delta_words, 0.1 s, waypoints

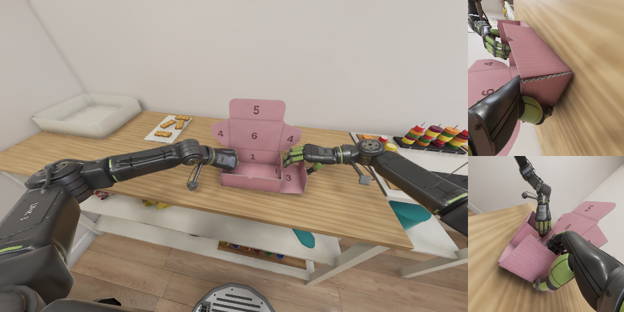R 227 436 398, -47 86 20, -85 -50 15, 70, tips 14 0 124, 21 86 125, 4 86 125, -12 87 122, -27 88 110. L -30 473 458, 0 72 69, -98 -12 13, 7, tips 15 -36 123, 21 -58 125, 4 -58 125, -13 -55 122, -28 -57 109. Base. Head 8 43. Camera 495, 0 68 73, 100 0 0

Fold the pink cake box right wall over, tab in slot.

R left 25 up 35 away 5 tipaway 1 ccw 1 tipleft 2 close 13t502514501i500500500m500500500r500499500l500502500 L left 4 down 14 tipaway 2 tipright 1 close 5t501493498i500503499m500501499r500502499l500500500 B500499500 E495499
